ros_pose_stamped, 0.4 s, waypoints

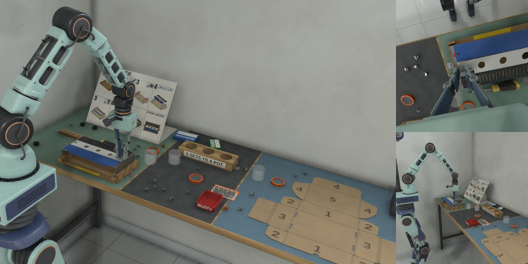R 470 -109 90, -1 0 -100, -3 100 0, 17. Base. Camera -780 -921 962, 83 33 -45, 41 -91 9
pose: {position: {x: 0.4697, y: -0.1093, z: 0.0902}, orientation: {x: 0.015, y: -1.000, z: -0.002, w: 0.003}}
gripper: {position: 0.0167}
base: {forward: 0.0000, left: 0.0000, turn_left: 0.000}

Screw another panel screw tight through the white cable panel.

pose: {position: {x: 0.4696, y: -0.1093, z: 0.0901}, orientation: {x: 0.430, y: -0.903, z: -0.001, w: 0.001}}
base: {forward: 0.0000, left: -0.0001, turn_left: 0.000}
